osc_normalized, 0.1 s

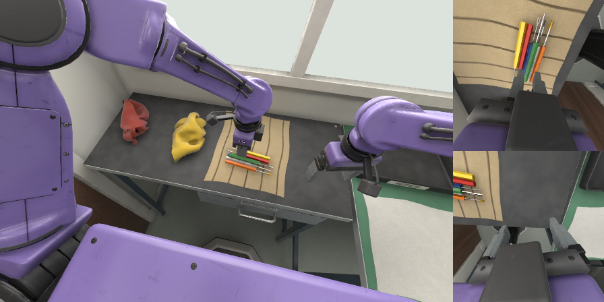R 374 -203 911, 0 0 -100, 24 -97 0, 86. L 430 29 872, 0 0 -100, -100 5 0, 21. Base. Head 12 58. Camera 117 15 1358, 52 11 -85, 21 -98 0

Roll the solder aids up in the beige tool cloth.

[-0.008, 0.040, -0.011, -0.001, 0.001, 0.108, -0.70, -0.019, 0.015, -0.001, 0.000, 0.000, 0.000, 0.51, 0.000, 0.000, 0.000, 0.000, 0.000]
